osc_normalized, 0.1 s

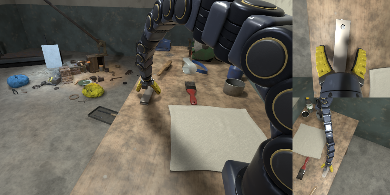R 282 -530 909, -2 -44 -90, -100 3 0, 69. Camera 152 153 1293, 17 -84 -52, -98 -21 1

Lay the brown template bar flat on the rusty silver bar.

[-0.001, 0.015, 0.093, 0.000, 0.000, 0.000, -1.00]
